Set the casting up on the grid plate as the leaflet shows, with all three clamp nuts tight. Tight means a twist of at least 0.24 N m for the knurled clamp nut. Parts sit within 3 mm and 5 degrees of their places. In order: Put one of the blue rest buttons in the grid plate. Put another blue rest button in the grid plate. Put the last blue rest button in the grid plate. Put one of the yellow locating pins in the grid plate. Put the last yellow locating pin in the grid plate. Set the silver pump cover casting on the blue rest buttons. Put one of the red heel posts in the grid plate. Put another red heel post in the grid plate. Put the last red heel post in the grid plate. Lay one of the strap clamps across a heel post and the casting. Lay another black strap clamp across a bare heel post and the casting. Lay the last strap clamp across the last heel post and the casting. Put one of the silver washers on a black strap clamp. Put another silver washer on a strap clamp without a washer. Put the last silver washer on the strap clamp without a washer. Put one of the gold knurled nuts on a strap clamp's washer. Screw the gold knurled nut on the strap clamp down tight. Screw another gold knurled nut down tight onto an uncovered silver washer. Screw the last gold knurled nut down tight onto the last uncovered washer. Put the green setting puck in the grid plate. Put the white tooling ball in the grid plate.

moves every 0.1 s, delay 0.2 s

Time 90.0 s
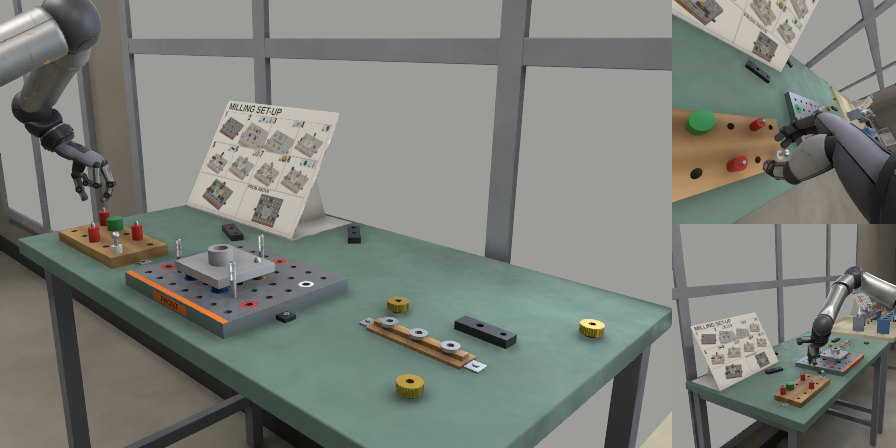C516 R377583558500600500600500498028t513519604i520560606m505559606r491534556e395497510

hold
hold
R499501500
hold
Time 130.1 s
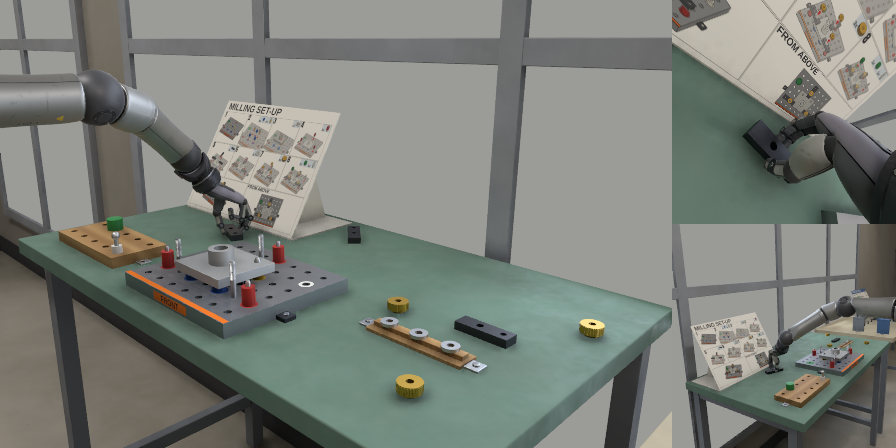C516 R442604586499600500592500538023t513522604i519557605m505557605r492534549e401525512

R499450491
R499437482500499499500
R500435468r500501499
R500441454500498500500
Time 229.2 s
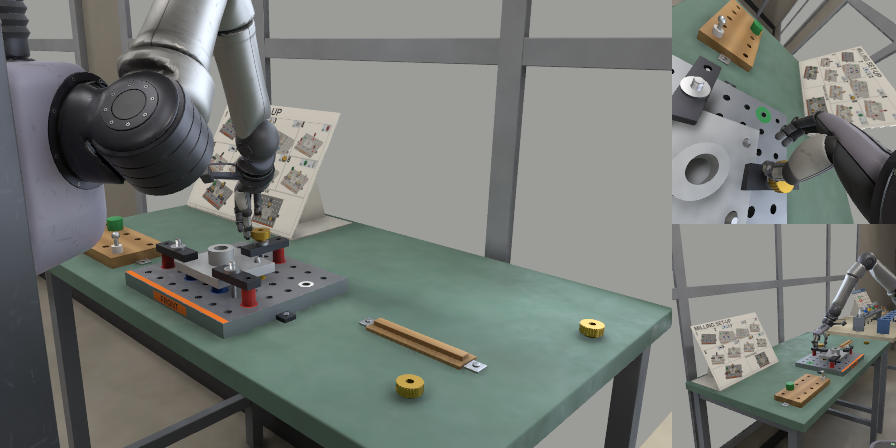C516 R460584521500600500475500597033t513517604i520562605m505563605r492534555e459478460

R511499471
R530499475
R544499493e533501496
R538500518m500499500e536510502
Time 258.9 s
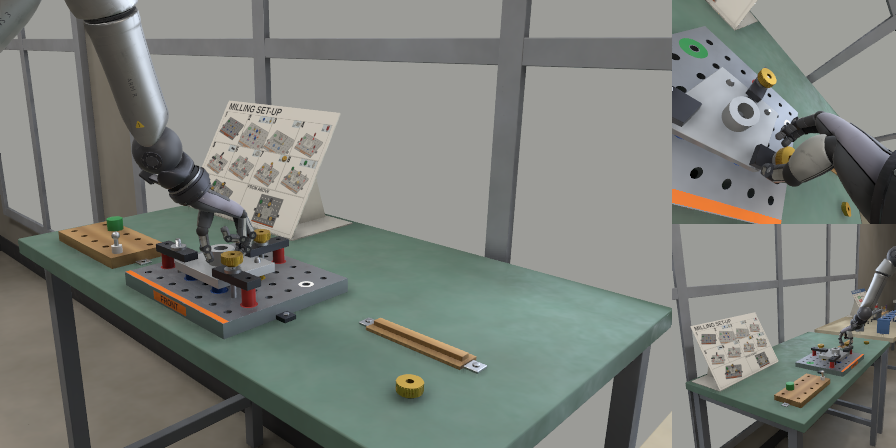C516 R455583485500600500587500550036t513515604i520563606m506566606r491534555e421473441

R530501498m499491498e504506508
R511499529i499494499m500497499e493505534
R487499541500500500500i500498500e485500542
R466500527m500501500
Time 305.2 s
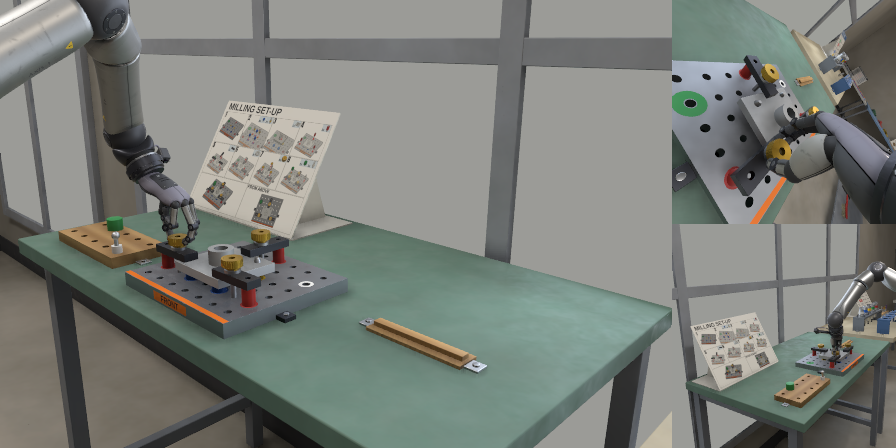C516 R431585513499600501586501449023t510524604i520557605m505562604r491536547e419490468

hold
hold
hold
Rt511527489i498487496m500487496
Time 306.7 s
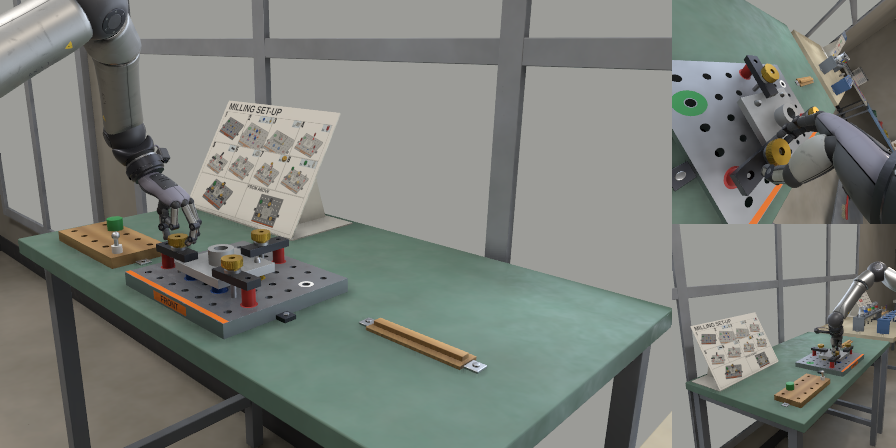C516 R431585512499600501586501449041t512513604i520566605m505567605r491535552e419490468

hold
hold
R498486497499504499500
R497472497499503499500
R490457505499497500500
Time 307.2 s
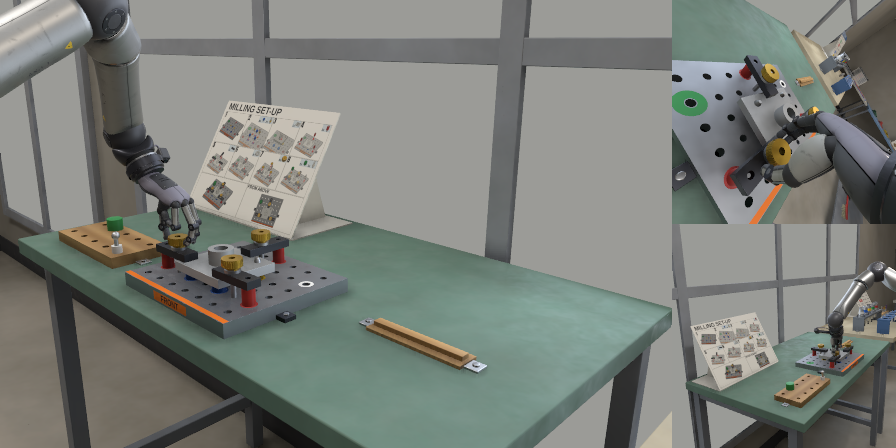C516 R431585512499600501586501449040t512513604i520566605m505565605r491534555e419490468

R482451517499487500500t501499500m500501500
R471458532499477500500
R463471545500469499500
R457484553500464499500
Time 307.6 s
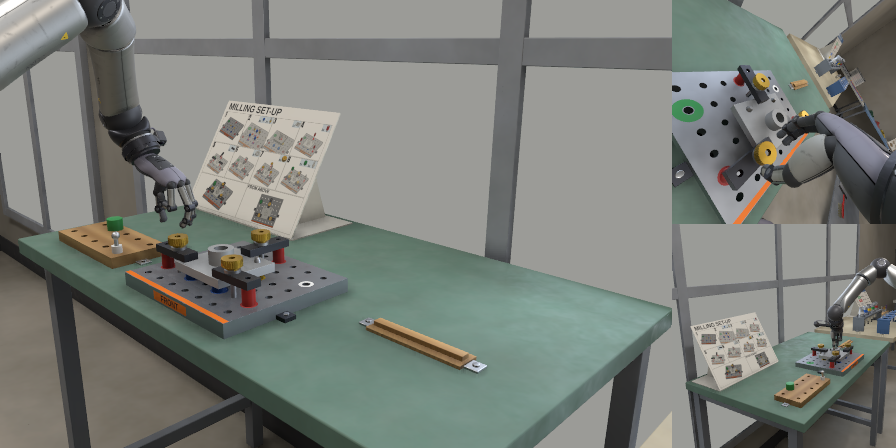C516 R428573515500600500589501454040t512513604i520566605m505566605r491534555e417484465

R454493556500462500500
R453497557500461500500
R453499557500461500500
R453499558500460500500
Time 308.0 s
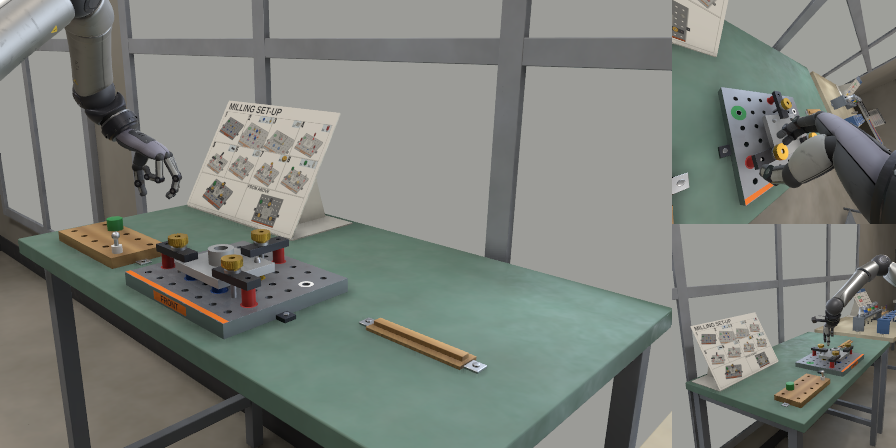C516 R416567531500600500599500489041t513513604i520566605m505566605r491534555e409484472

R453500558500460500500
R453500558501460500500
R453500558501460500500
R453500557501461500500
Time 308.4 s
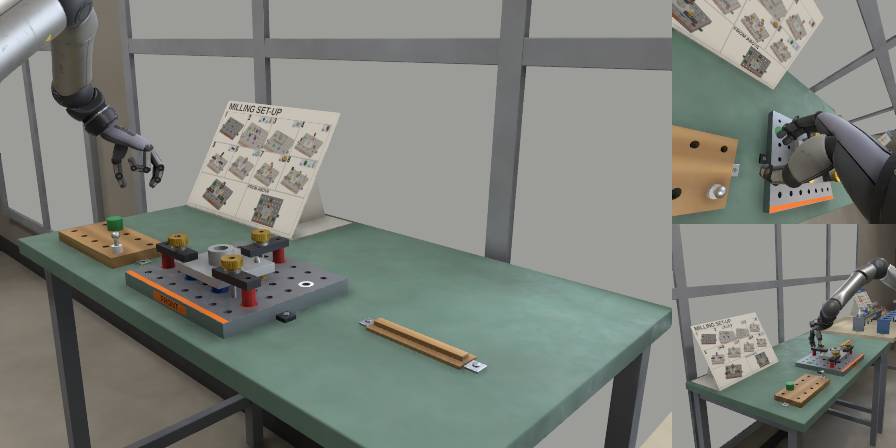C516 R402567549500600499595500531041t513513604i520566605m505566605r491534555e403489479

R454503556501461500500
R457515553501464500500
R462529547501468500500
R473546534501476500500
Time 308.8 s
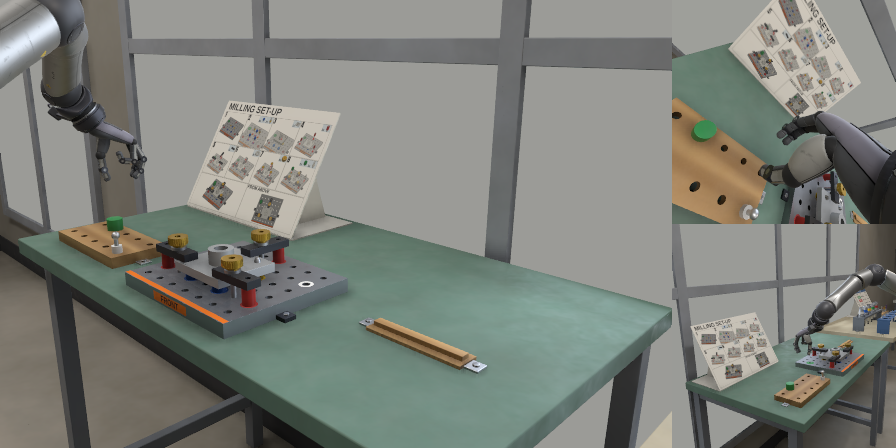C516 R388568567501600499574500567041t513512604i520566605m505566605r491534555e396497487

R483556521502485500500
R492555509
R496545503501497500500
R498529500
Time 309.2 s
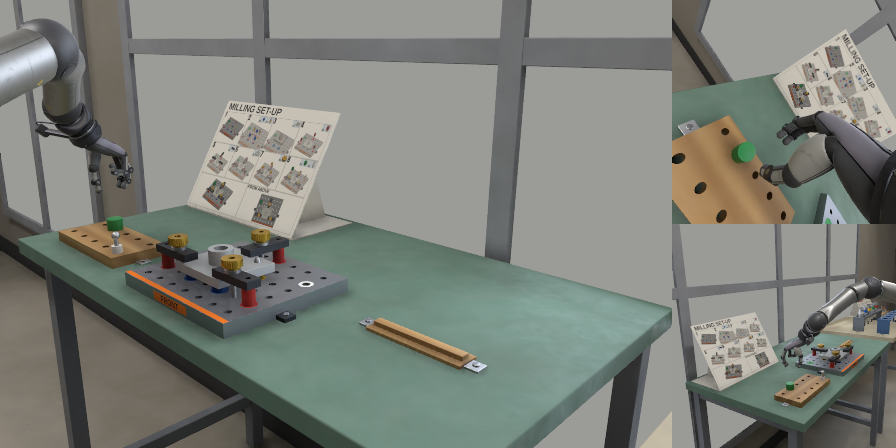C516 R380581578501600500555500583041t513512604i520566605m505566605r491534555e392510492

hold
hold
hold
hold
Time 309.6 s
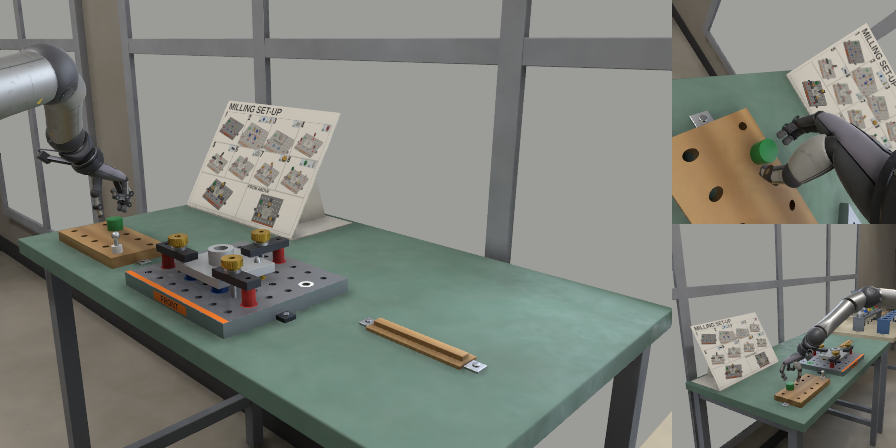C516 R379591578501600500554500584041t513512604i520566605m505566605r491534555e390515493

R501505502
R501511505t500501500
R501516505t500505500i500498500m500497499
R500516503t500502500m500498500
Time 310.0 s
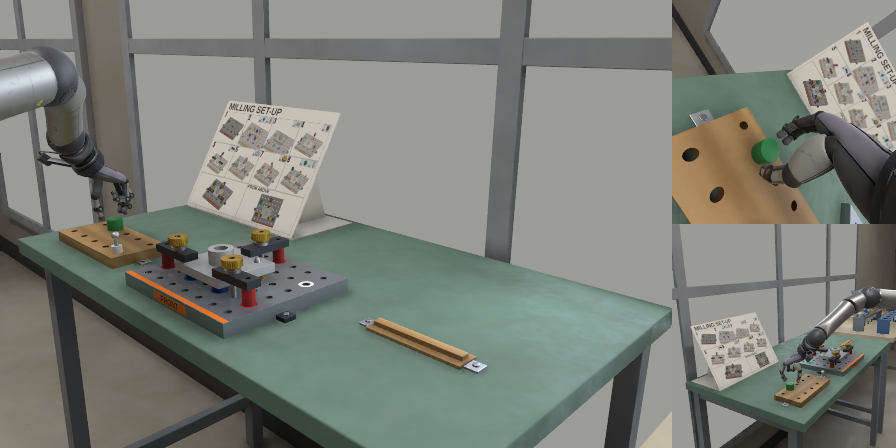C516 R380592579501600500554499584041t513513604i520566605m505566605r491534555e390516494

R500512500t500506499i500498500m500497499
Rt500499500m500500501
R500502499
Rt499502501i500497501m500497501
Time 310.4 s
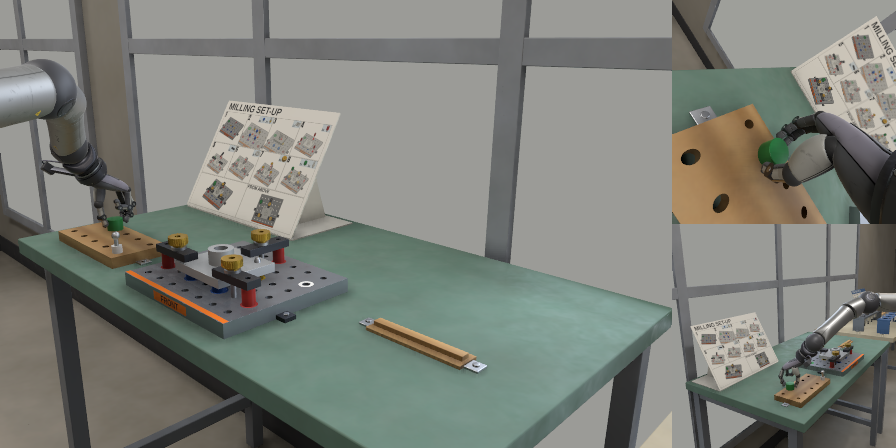C516 R380597580501600500554500584034t513517604i520564605m505564605r491534555e389520494

Ri500496501m500495500
Rt500505500i500496500m500494499
Rt500500499i500494500m500494500
Rt500501500i500498500m500499500
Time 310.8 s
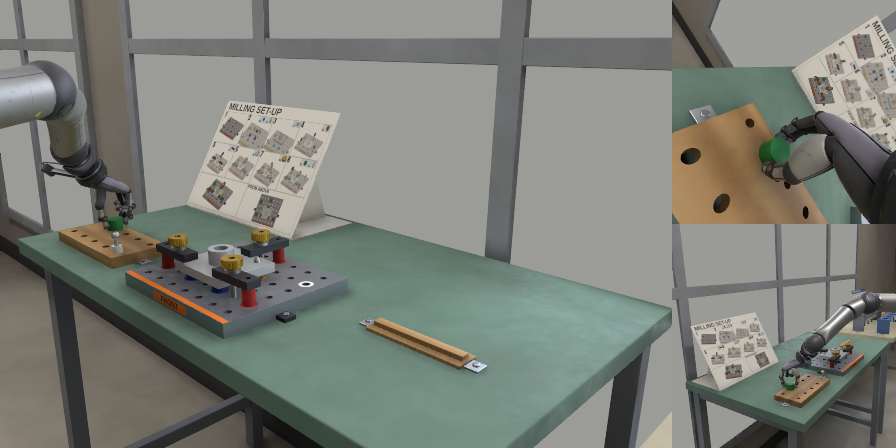C516 R380597580501600500554499584030t512517605i520561606m505560606r491534555e389521494

Rt501507499i500496499m500497499
Rt501515497i500495498m500496498r500500498
Rt502519496i499493498m500494498
Rt501517496i499492498m500494498r500500498
Rm500493497r500500498
Ri499491498r500500498
Rr500500498
hold
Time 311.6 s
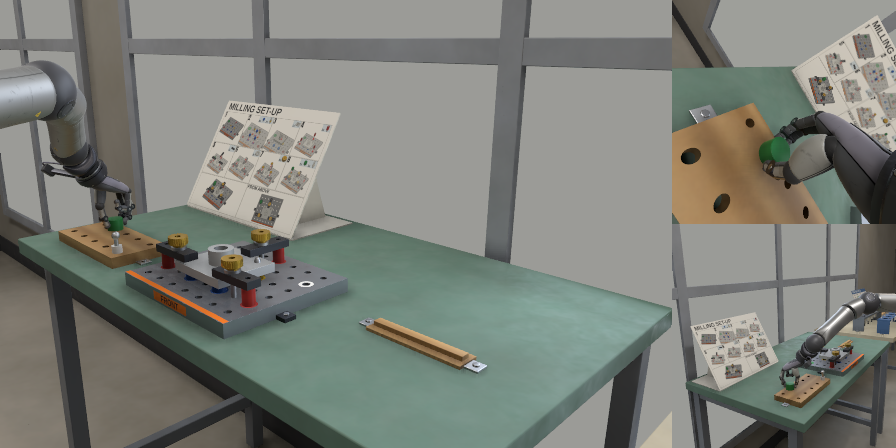C516 R380597580501600500554500584027t512519604i520559605m505559605r491534552e389521494

Rm500493498r500501498
hold
hold
Rr500501498
hold
R500498499
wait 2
R499498499
hold
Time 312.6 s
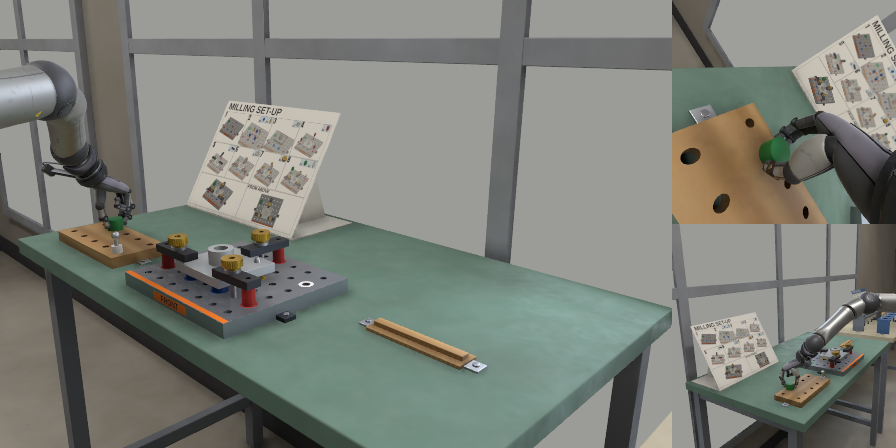C516 R380597580501600500554500584027t512519604i520559605m505559605r491536548e389520494

R499498499
hold
R499494499
R499486499
R502477497
R508469494
R521467486t503516496r500501499
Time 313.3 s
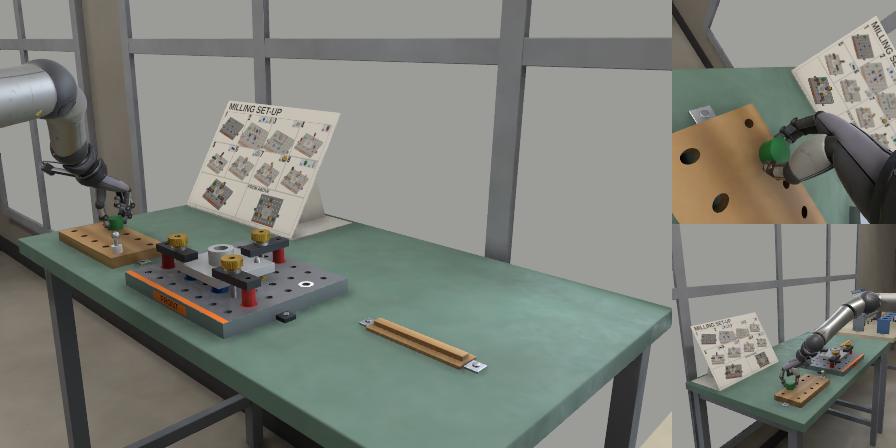C516 R380595580501600500554499584027t512519604i520559605m505559605r491536548e390518494

R537471477e534461482
R551478468500499500500
R560486462
R563492460
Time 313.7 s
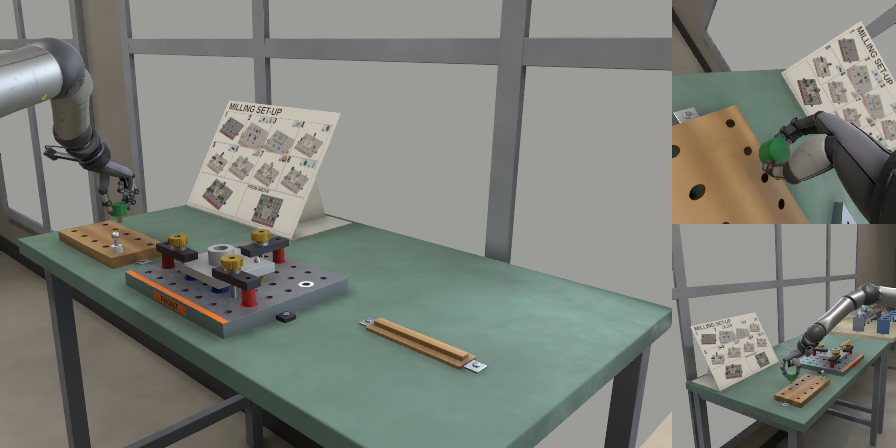C516 R387586575501600501554499584027t513519604i520559605m505558605r491537547e398507490

R564496459500499500500
R564498459
R564498459500498500500
R564499459
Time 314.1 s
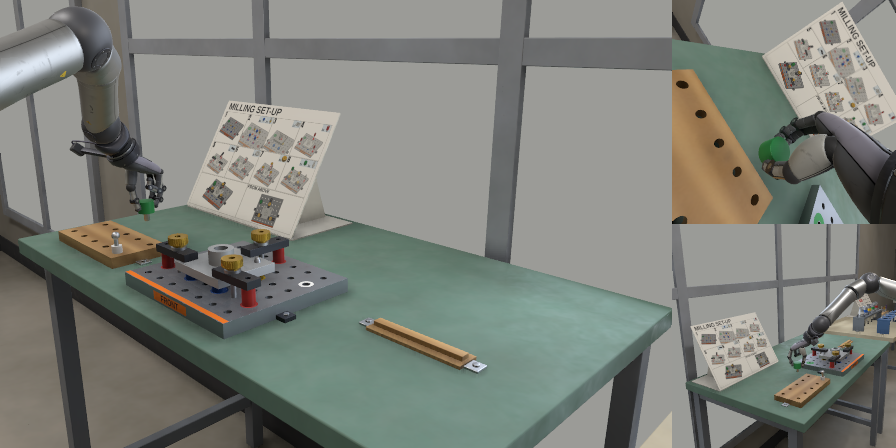C516 R409584562501600501553499585027t514519604i520559605m505558605r491537547e413500479

R564499460
R563502460499499500500
R562505461t500516496
R554511465
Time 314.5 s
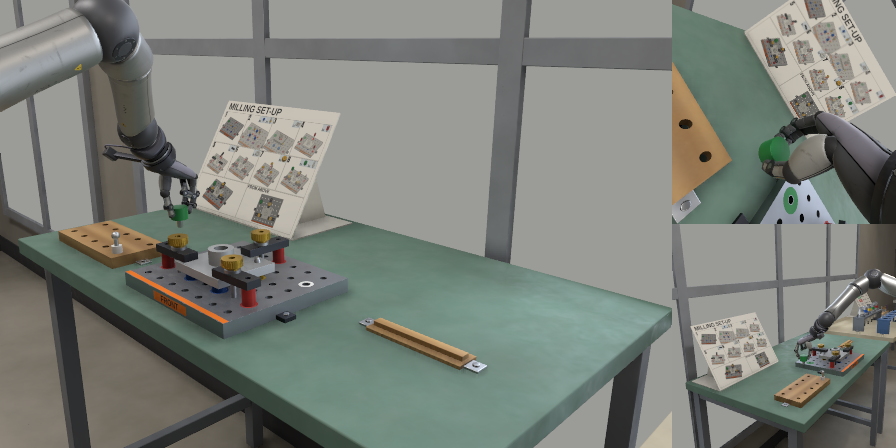C516 R427584551501600501552499586027t514519604i520559605m505558605r491537547e426498467

R541516473
R525516483
R512511491
hold
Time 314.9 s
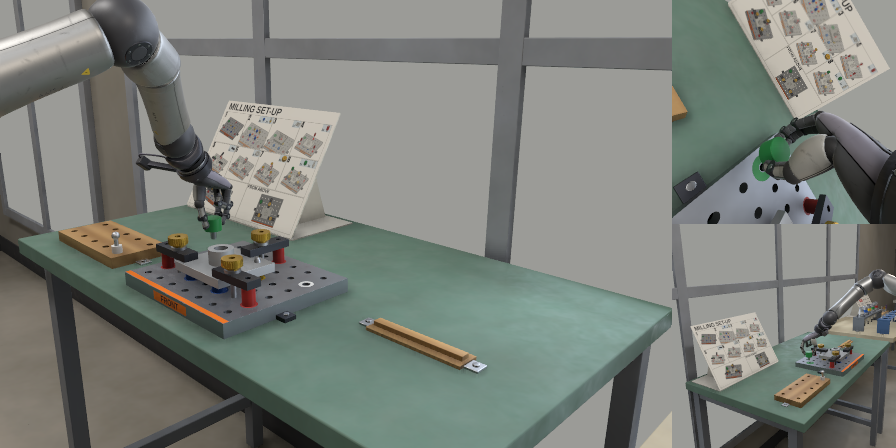C516 R444588541501600500551499586027t513519604i520559605m505559605r491537547e433500459

hold
hold
hold
hold
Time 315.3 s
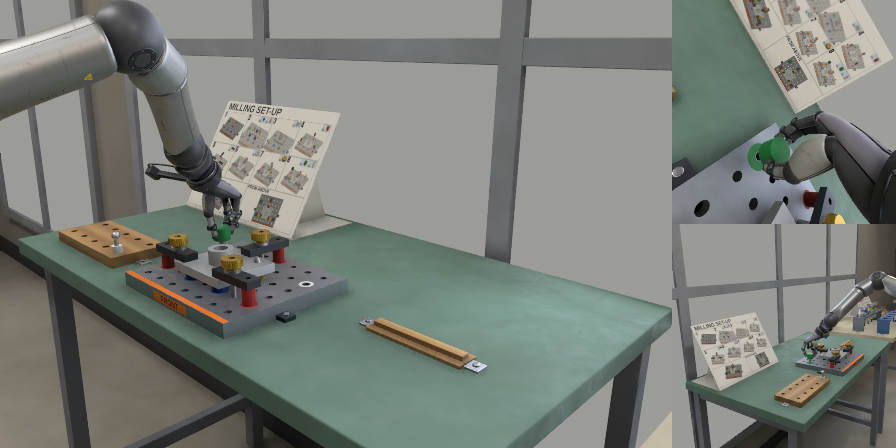C516 R446590539501600500551499586027t512519604i520559605m505559605r491537547e433501458

R499500500
R499502500
R500504500
R499505500501499500500
R499505500
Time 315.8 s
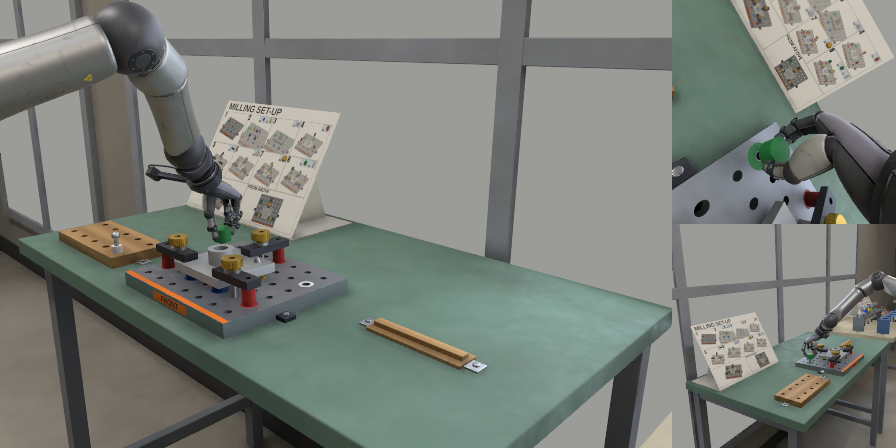C516 R446591539501600500551500586027t512519604i520559605m505559605r491537547e433502459

R499506500
R499506500500500500500
R499506499
R499506500
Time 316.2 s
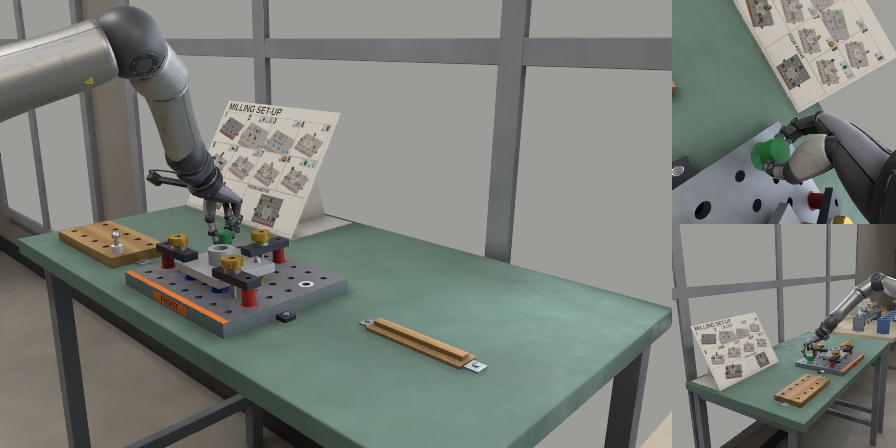C516 R446594539501600500550499586027t512519604i520559605m505559605r491537547e433503459

R499506499
R499506499
R499505499t502516496
hold
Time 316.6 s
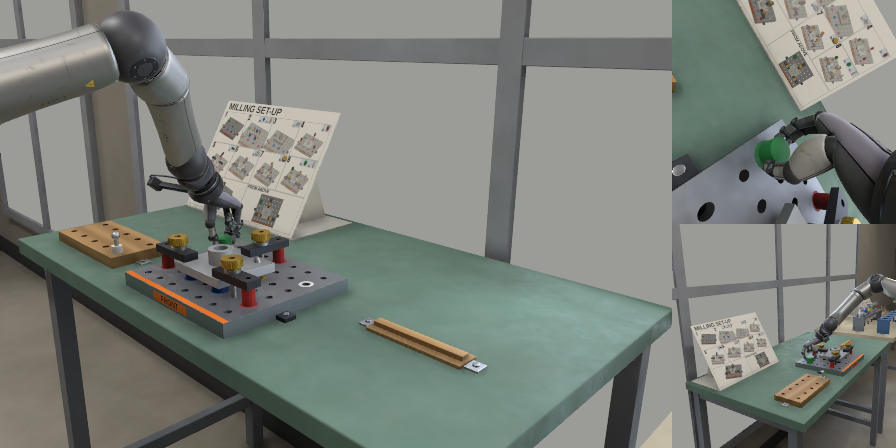C516 R446596539501600500551499586027t512519604i520559605m505559605r491537547e433504460

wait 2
Rt502512497i499494498m500495498
Rt501504500i500498500m500498500
Rt500499500i500501500m500501500
R499500500t500498500i500502500m500502500
Rt500497500i500503500m500503500
Rt500496500i500504500m500504500
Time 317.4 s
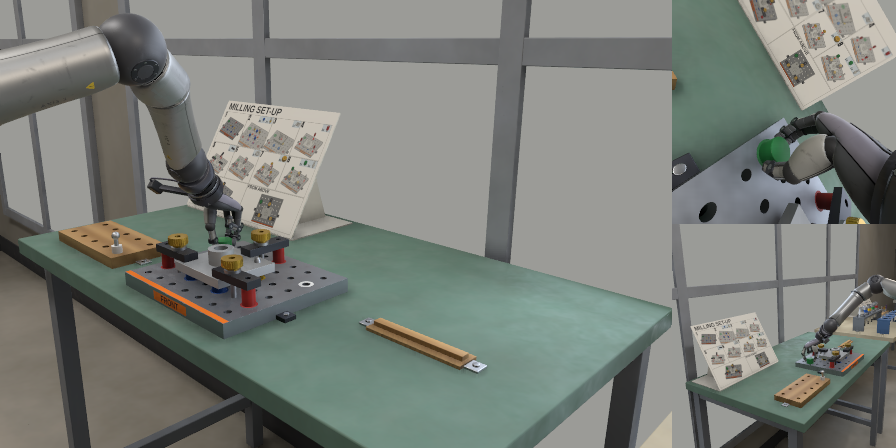C516 R446596539501600500551499586030t513518605i520560605m505560605r491537547e433505461

Ri500504500m500504500r500499503
Rr500499504
Rr501497506
Rr500498506
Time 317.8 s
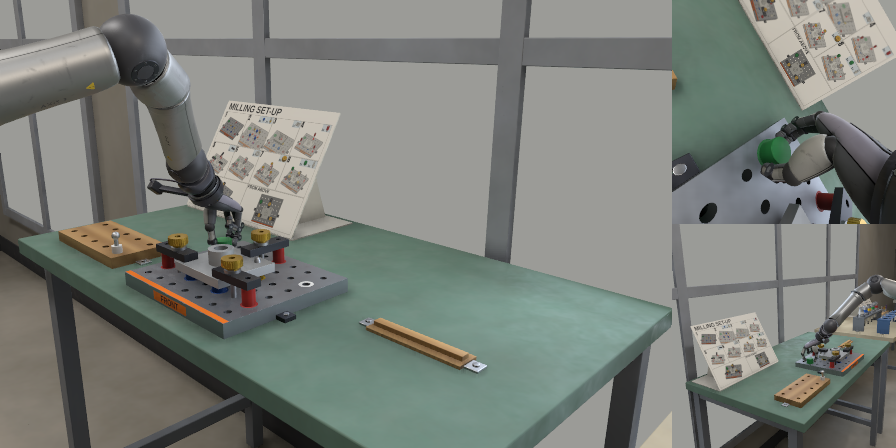C516 R446597539501600500551499586038t512514605i520565605m506564605r491536548e433505461

Rr500499504
hold
Rr500500501
hold
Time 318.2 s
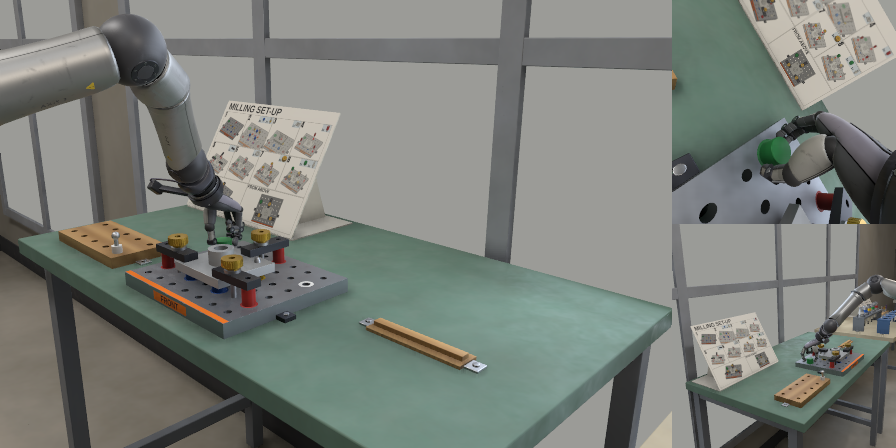C516 R446597539501600500551499586039t512513605i520565605m506565605r491534555e433505461

hold
R498485499
R496470499e501484489
R488453500
R476446500t500505500i500496500m500496500
R457453500i500495500m500495500
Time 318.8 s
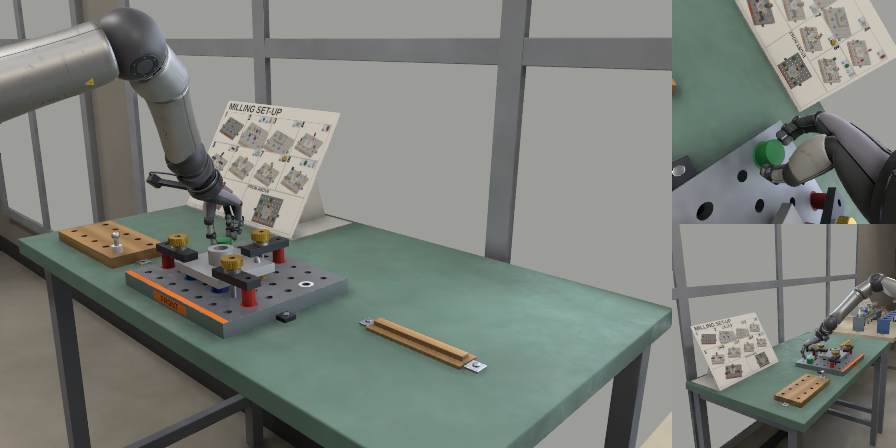C516 R445590539501600501551499586039t512513605i520565605m506565605r491534555e433501458

R441466500t500505500i500495500m500495500
R430481500i499498500m500498500
R426491500t501508498i499496499m500496499r500500499
R424497501t500502500i500498500m500498500r501500500
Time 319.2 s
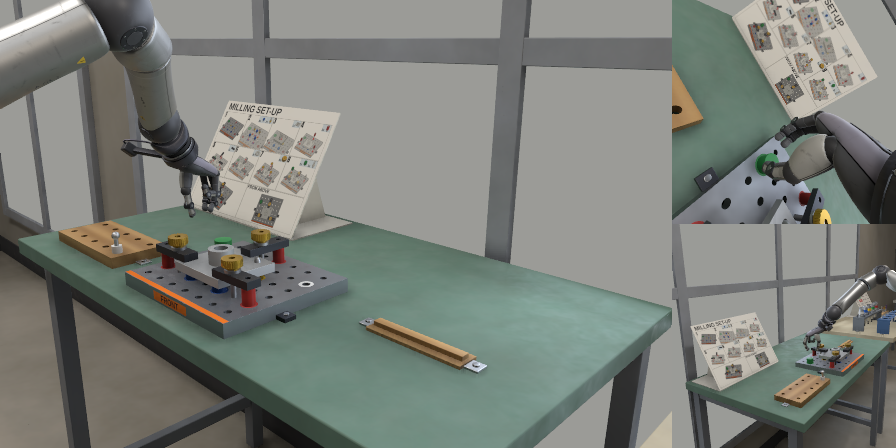C516 R430578540501600501551499586029t513518605i520560605m505560605r491534555e429492457

R423500500t500507499i500496500m500496499r500500499e474492526
R425508500t499497501i500501501m500501501r500500501
R430517500500500501500i500501500m500502500
R448525500
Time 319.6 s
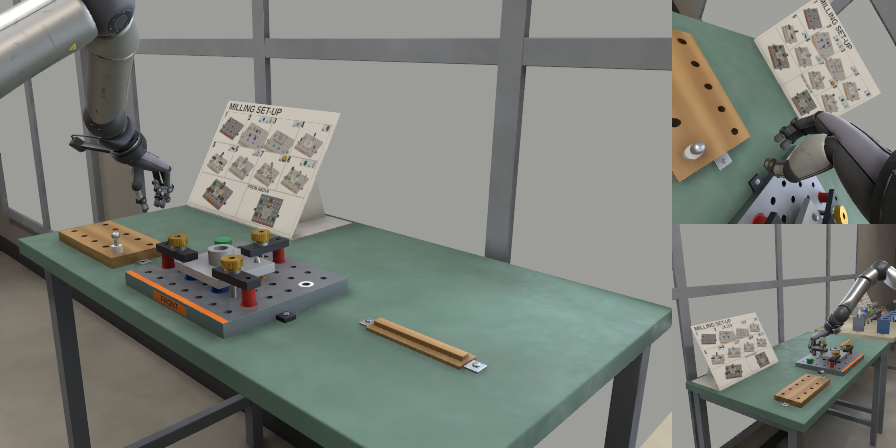C516 R407577540501600501551499586021t513523604i520557605m505557605r492534555e422489465

R468528500t500498500
R484522500
hold
hold
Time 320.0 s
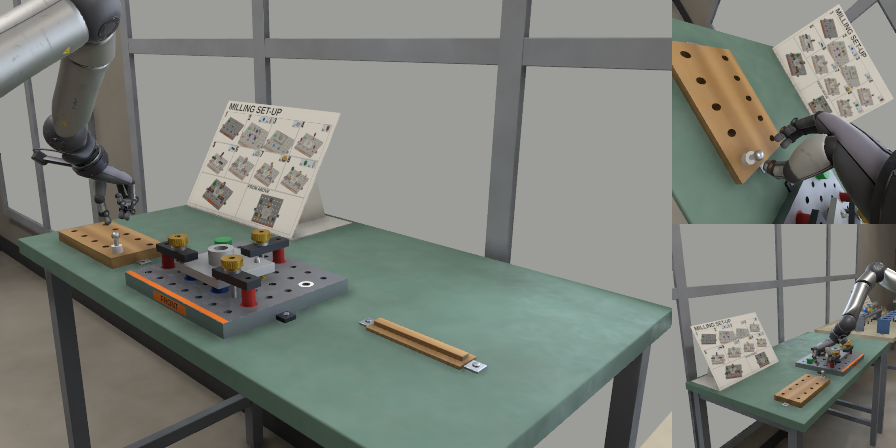C516 R394585541500600500551500586027t512520605i520559605m506559605r492534556e416492473

hold
hold
hold
R500507499
R500514499
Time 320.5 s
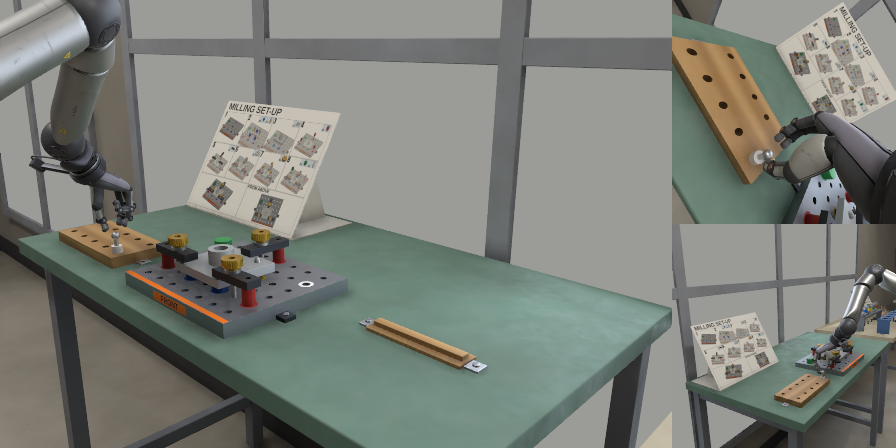C516 R393587541500600500551500586027t512519604i520559605m506559605r492534556e415493474

R500522500
R500524500t500501500
R499524500t501505499i500498500m500498500r500500499
R499521499t500502500r500500499
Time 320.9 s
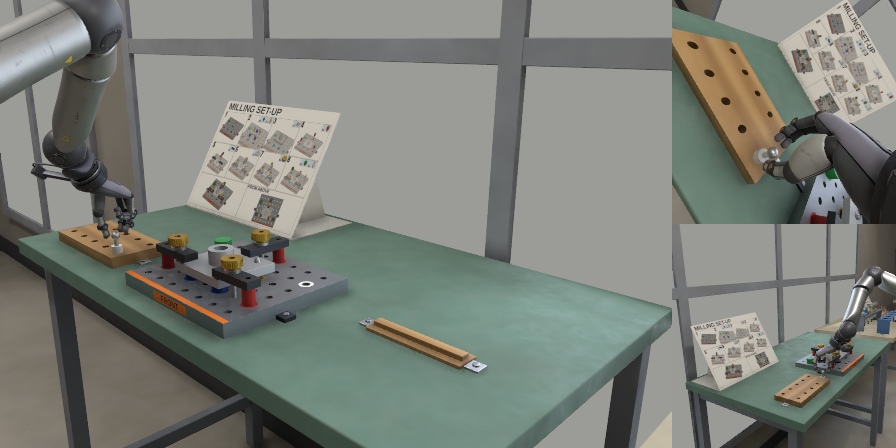C516 R394592541500600500551500586027t512519604i520559605m506559605r492534556e415496476

R499515499t501505499
R499508499t500499500i500501500m500501500r500500501
Ri500500501m500499500r500500501
Rt500502500i500496500m500496500
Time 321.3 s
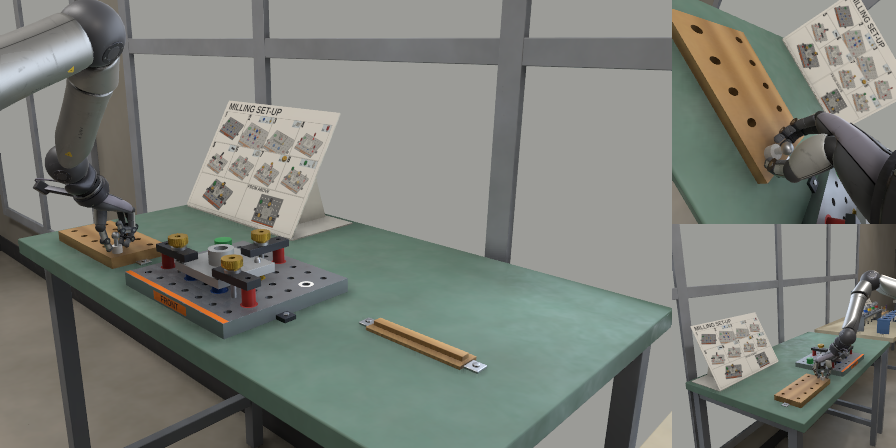C516 R394598541500600500551500586022t513523604i520558605m505558605r492534555e415500479

Rt500503501i500495500
Ri500493499m500495500
Rt500503500i500494500m500495500
Rt499500500i500499500m500495500
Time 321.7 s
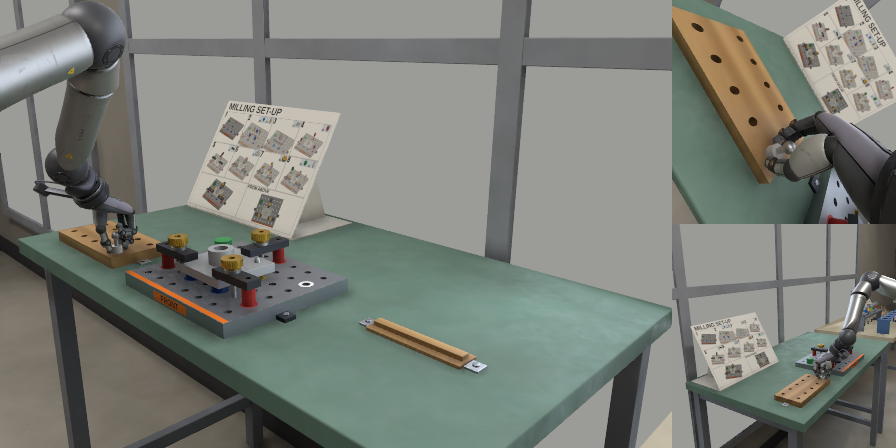C516 R393598541500600500551500586017t513524605i520553605m505554605r492534556e415500479

Rt500504499i500499500m500499500
Rt501510497i499497498m500498498r500500498
Rt501513496i499495498m500497498
Rr500500497
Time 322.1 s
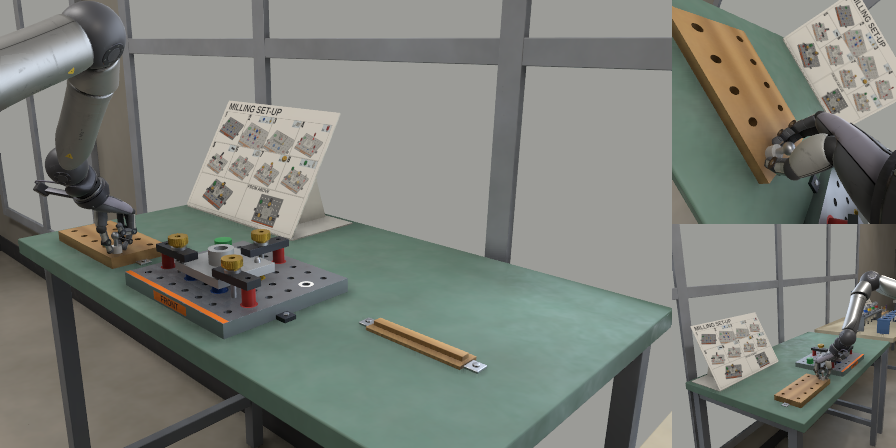C516 R393598541500600500551500586015t513525605i520552606m506552605r492534555e415500479

Rt501510497m499495498
Rr500500498
Rr500500498
hold
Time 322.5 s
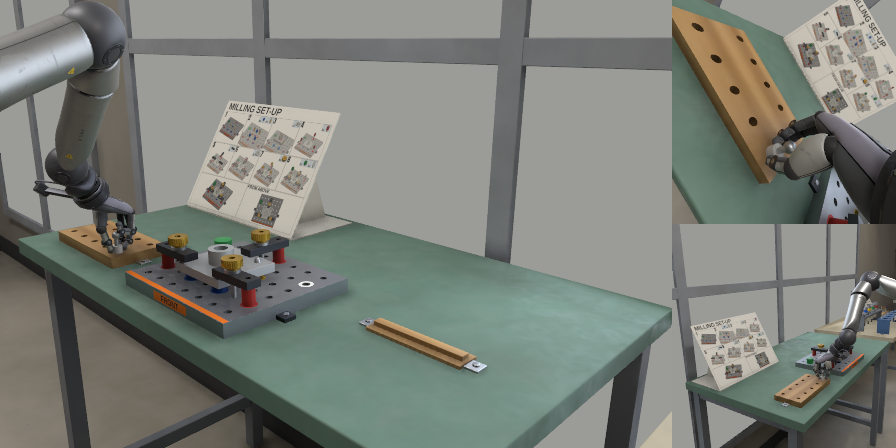C516 R393598541500600500551500586014t513526604i520552605m505553605r492534552e415500479

Rr500500498
hold
R499498500i499494498r500500498
R499491500
R500482500r500501498
R501470498e505482487
